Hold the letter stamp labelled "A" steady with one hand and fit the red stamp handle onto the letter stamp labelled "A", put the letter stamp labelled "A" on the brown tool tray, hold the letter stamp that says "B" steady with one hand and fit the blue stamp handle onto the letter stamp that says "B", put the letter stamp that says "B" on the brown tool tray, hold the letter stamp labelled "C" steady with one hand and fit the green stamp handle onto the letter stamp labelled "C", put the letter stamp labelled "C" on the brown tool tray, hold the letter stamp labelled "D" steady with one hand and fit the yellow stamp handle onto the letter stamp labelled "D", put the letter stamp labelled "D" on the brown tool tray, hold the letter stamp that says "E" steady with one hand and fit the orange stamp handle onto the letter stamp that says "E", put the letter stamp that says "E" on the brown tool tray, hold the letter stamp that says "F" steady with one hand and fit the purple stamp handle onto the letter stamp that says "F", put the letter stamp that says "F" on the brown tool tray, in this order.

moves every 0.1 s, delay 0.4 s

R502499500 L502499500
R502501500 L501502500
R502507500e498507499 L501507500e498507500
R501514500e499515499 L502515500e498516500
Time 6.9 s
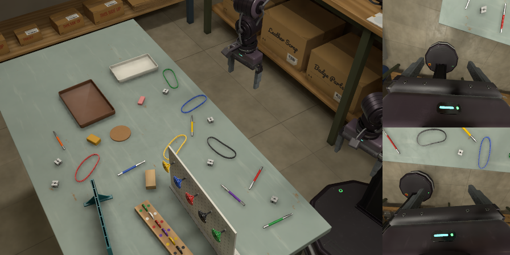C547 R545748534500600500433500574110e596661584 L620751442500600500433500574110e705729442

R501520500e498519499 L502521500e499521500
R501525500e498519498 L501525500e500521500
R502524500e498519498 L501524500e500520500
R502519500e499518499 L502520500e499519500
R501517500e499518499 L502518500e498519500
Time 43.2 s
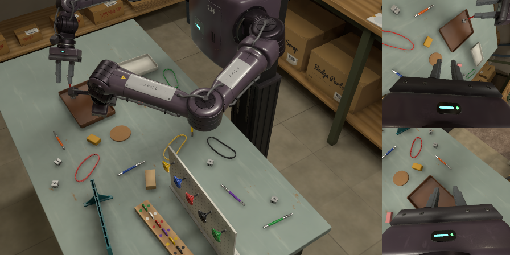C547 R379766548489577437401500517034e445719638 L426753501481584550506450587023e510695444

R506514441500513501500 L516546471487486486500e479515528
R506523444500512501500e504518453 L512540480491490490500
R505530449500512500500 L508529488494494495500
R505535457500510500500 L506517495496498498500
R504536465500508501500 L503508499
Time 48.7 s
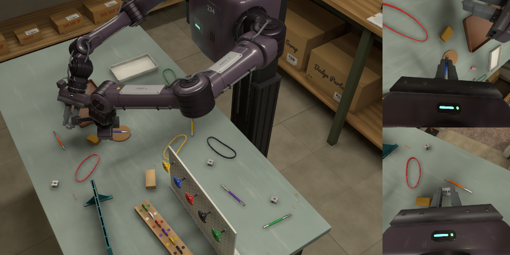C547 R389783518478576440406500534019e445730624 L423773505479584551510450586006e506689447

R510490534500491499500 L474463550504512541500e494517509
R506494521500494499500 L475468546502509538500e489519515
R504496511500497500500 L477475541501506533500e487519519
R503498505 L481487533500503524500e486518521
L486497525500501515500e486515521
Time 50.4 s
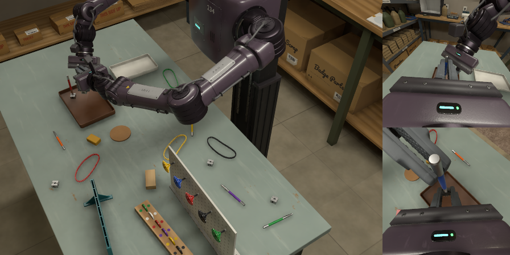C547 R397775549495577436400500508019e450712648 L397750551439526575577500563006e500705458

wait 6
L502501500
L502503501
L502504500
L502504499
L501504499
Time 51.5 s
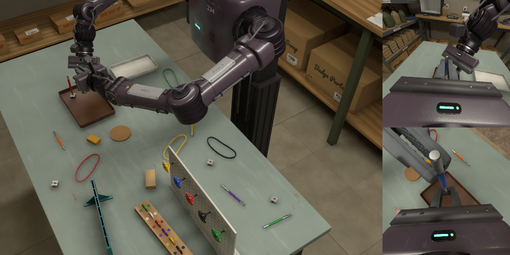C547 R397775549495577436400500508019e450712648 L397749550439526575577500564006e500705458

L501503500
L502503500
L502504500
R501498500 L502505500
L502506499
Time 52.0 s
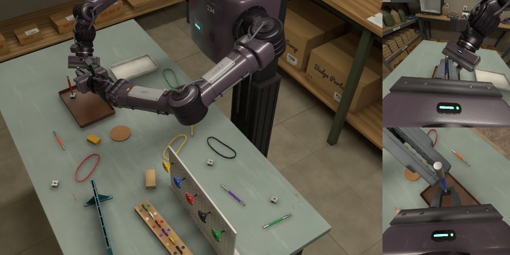C547 R397775549495577436400500508019e450712648 L397752550439526575577500563006e500707459

L502506499
L502506499
hold
hold
L502503500
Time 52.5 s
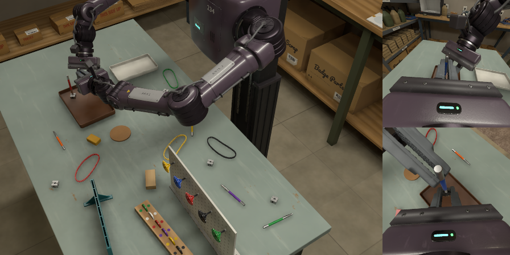C547 R397776549495577436400500508019e450712648 L397754550439525575577500563006e500708459

L502504500
L502501500
L502497500
L502496500
L502497500
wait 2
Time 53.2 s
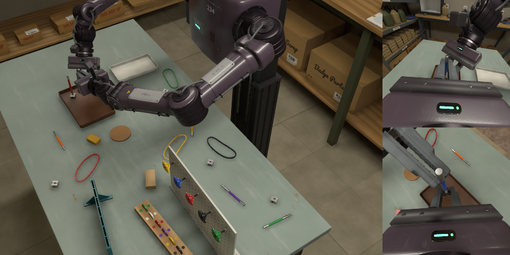C547 R396775549495577436400500508019e450712648 L397754550438526575577500564006e500709459

L502503500
L502507500
L502507499
hold
hold
L502501499
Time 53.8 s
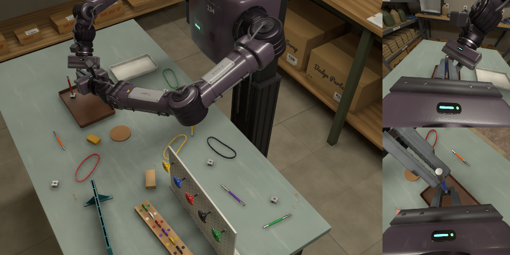C547 R397775549495577436400500508019e450712648 L397754550439526575577500563006e500708459

L502498500499500499517
L502498500
hold
hold
hold
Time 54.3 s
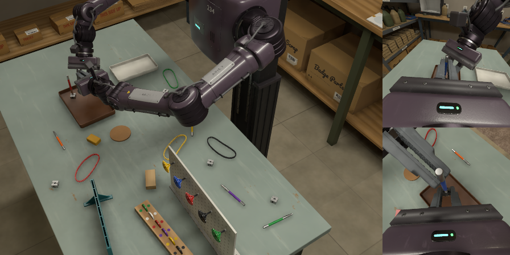C547 R397775549495577436400500508019e450712648 L397755550439526575577500563006e500709459

hold
hold
hold
L505498494e501496497
R502500500 L511497488e506494490
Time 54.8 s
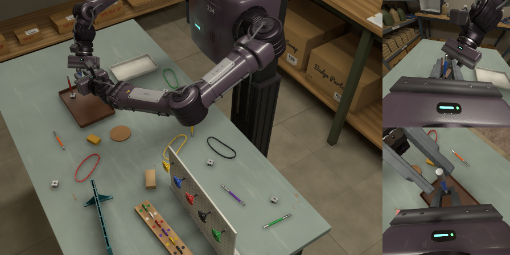C547 R396775549495577436400500508019e450712648 L397755550439526575577500563023e500708459

R502507494500502500500 L518493478e514493480
R503515488500505500500 L525489469e521490472
R503524482500507500500 L528485462e526487469
R502531480500508501500 L527483462e529487471
R501532483500507501500 L521485470e525489478
R501529488500505500500 L515488480e515491487
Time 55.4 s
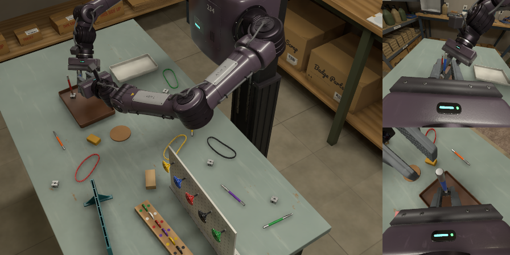C547 R397779546493577436401501512019e450715647 L404752541439527574577500564023e506705450

R501522493 L508494491
R500514497
R501508499 L501499500
R501504500
hold
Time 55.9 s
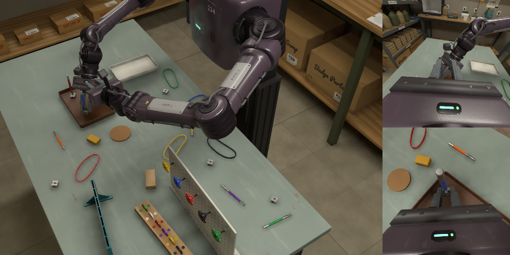C547 R397794538487577437402500522019e452725641 L413746527439526574577500564023e517699440

R502500499
hold
hold
hold
hold
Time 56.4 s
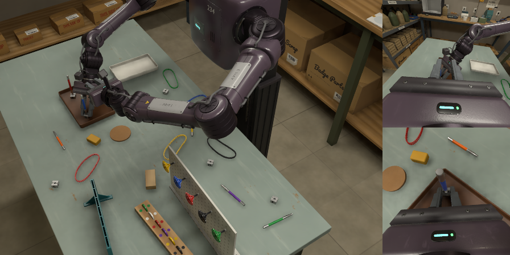C547 R397798538486577437402500522019e452727639 L413745527439526575577500563023e518699439

R501499500500500500515
hold
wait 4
R502499500
hold
hold
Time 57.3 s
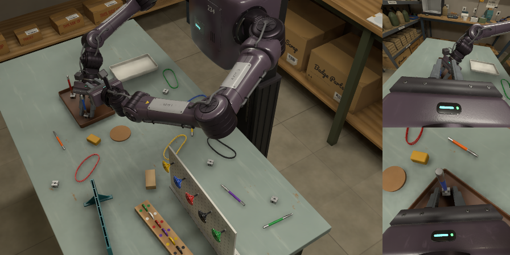C547 R397798538486577437402500522035e452727639 L413746527439526575577500563023e518699439

R501499500
hold
R501498500
R502494504
R503489508
R505480513 L502499500
R505470516
R504459515
R504450511
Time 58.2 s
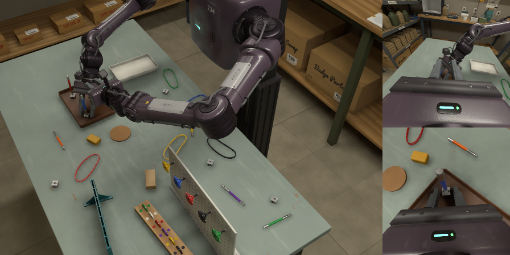C547 R397796539486577437402500522034e452726641 L413746527439526575577500563023e518699439

R503446507
R502448502500500500500
R501460500
R501474500
R501487500
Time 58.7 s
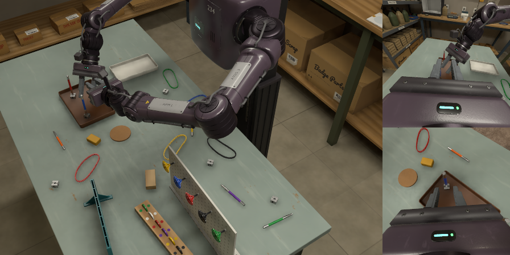C547 R398779546486577437402500522034e452714649 L413745527439526575577500563023e518699439

R501495500
hold
hold
B497501500
B488505500
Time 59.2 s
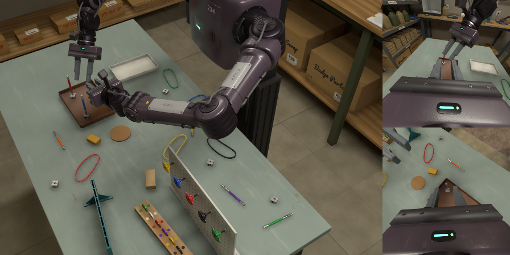C547 R398760547486577437402500522034e450706652 L413746527439526575577500563023e518699439

B475510500
B462515499
B453519499
B447521499
B446522500
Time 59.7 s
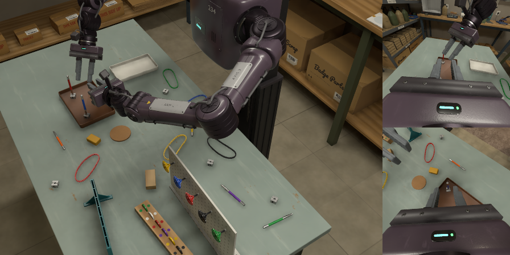C547 R401761547487577437402501522034e453706652 L416746528439527575577499563023e520699440

B448521500
B453519499
B461515499
B471511499
B484506500
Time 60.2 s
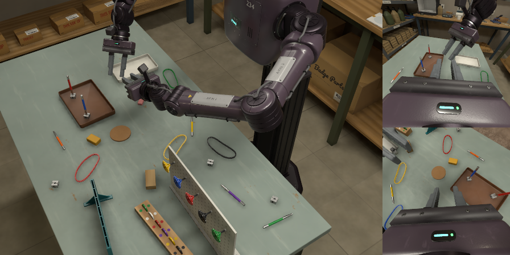C547 R432760553486577437402500522034e480706658 L447745534439526575578500563023e548699445

hold
hold
hold
hold
hold
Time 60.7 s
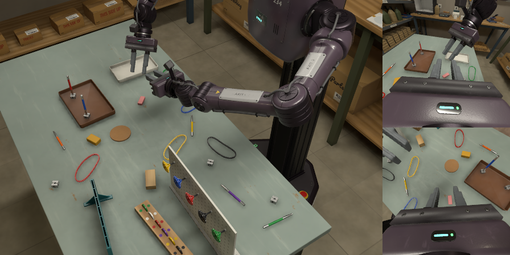C547 R449760557486576437403500522034e501707661 L464745537439526575578500563023e567699449

hold
hold
hold
hold
hold
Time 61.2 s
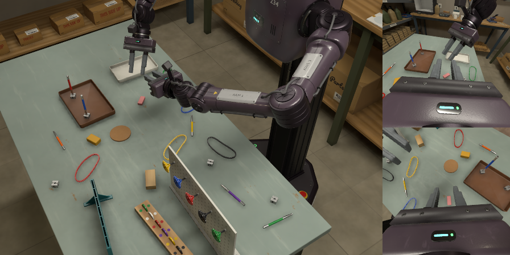C547 R448760556486577437403500522034e501706661 L463745537439526575578500563023e567699448

R504490501 L508501493499498497500
R506480503 L514505484499496494500
R510467507500501500500 L523510472498493490500
R512460509500502500500 L529514464497491486500e528487484
R513468510e506473511 L526511467497492487500e525486487
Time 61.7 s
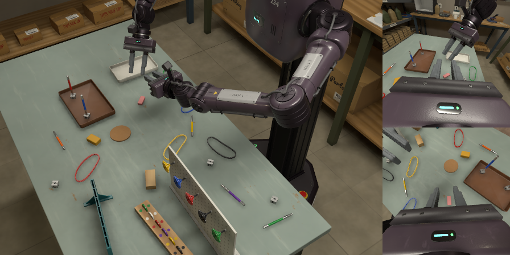C547 R448759557486577437403500522034e501705662 L464746536439528574577499564023e568698448

R513480509500501500500e508497507 L520509475498494490500e518491492
R513486509e510518503 L516509479498495492500e514493493
R512486510500502500500e510523502 L516509479498495492500
R514489511500502500500 L520509476498494490500
R522503516500503500500e524532504 L530514464497491486500
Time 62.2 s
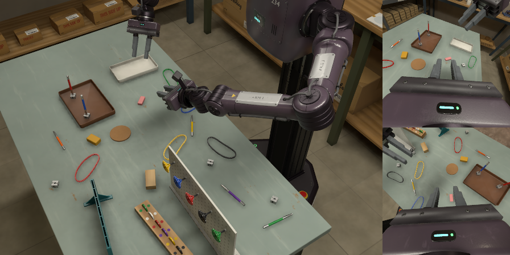C547 R454743561484577438403500525034e504694667 L476752520437544564565486574023e582693441

R529519521500505500500e539534507 L539518453496488482500
R527537521500506501500e548534506 L544519449496487480500
R522551518500506501500e552531502 L544519448496487479500
R516558513500505500500 L542520448495487479500
R512560510501504500500 L542521447495487479500
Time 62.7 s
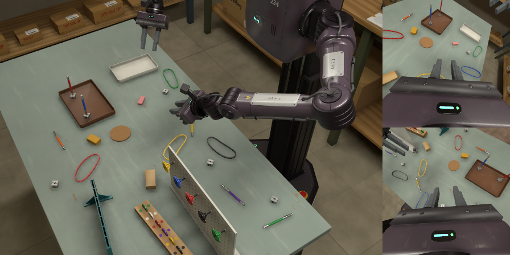C547 R462742568482576438404501529034e512708668 L487759505440560553551478583023e591689437

R509558507501503500500 L543521447496487478500e515493499
R508552505500502500500 L544519448496487478500e510493500
R506541503 L545519448495487479500e507494500
R503529501500501500500 L545518449495487479500e502496500
R501517499 L545518449495487479500e497497500
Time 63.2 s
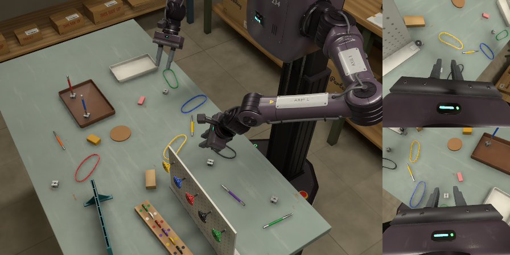C547 R471771576475577441408500538034e539724669 L511770476457584534518471594023e608684436

R500508499 L545518449495487479500e493497499
R500502499 L545517449495487479500
L544517451496487479500
L541517455496488480500
L536516460496490483500
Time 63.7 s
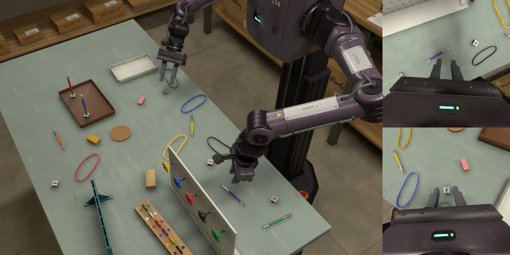C547 R473789576475577441408500540034e547729666 L538781444490598518480481596023e612681436

L526515471497493488500
L517513482497496492500e482504500
L508509492498498496500e487502501
L502505498
hold
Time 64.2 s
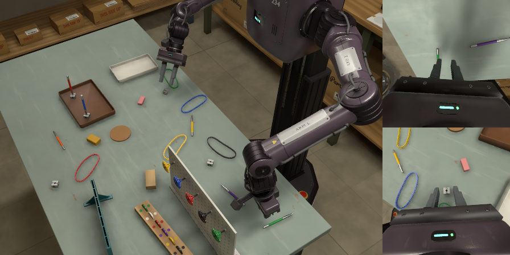C547 R473789576475577441408500540034e547729666 L558789422518597513457496590023e605683436

hold
hold
L500499501
hold
hold
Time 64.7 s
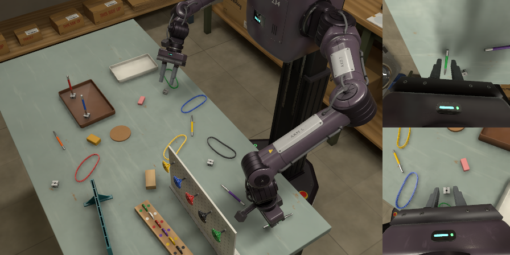C547 R473789576475577441408500540034e547729666 L561793419523597512455500589023e601684436

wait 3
R500500502 L500500502
hold
hold
R500500501
R500503500 L501501501
R500506499 L501504502
R500510498 L501508502
R500514497 L502510502500501500500
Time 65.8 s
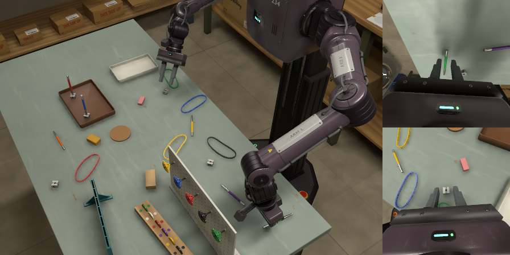C547 R473789576475577441408500540034e547729666 L560793419523597512455500589023e600684436

R499515497500501501500 L502511502
R500514497 L501510501
R500511498500500500500 L500507500
R500506499 L500505501
R500503500
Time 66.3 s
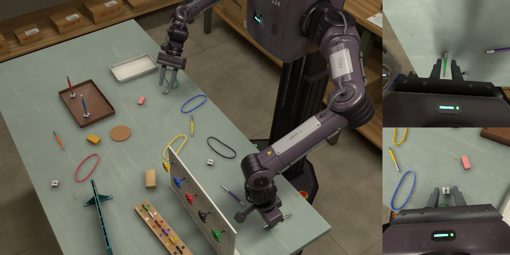C547 R472794575475577441408500540034e547731664 L561797420523597512455500589023e600686436

L501501501
hold
R501499501500500500466 L501501501500500500476
hold
hold
